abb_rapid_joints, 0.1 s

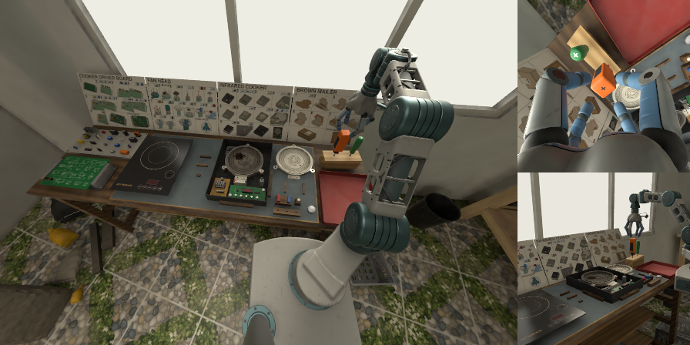R joints 48 -39 32 64 -2 84 -101, 624 -196 258, 1 0 -100, -6 100 0, 64, tips 0 -41 157, 41 0 158, 0 41 158, -42 0 158. Torso joints 580. Base. Head 3 55. Camera 12 167 761, 57 3 -82, 5 -100 0
MoveAbsJ [48.1,-38.6,32.0,64.2,-1.9,83.5,-101.2], vmax, fine, tool0;
g_MoveTo 63.5;
Set_thumb [0.0,-41.3,157.3];
Set_index [41.3,0.0,157.6];
Set_middle [0.0,41.2,157.9];
Set_ring [-41.7,0.0,158.0];
Set_torso [579.7];
Set_base [0.0,0.0,0.0];
Set_head [3.1,55.1];

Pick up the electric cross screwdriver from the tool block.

MoveAbsJ [48.0,-39.2,34.1,65.5,-0.1,81.1,-102.3], vmax, fine, tool0;
g_MoveTo 63.4;
Set_thumb [0.0,-41.0,157.2];
Set_middle [0.0,41.3,157.8];
Set_ring [-42.0,0.0,157.8];
Set_head [3.0,55.0];
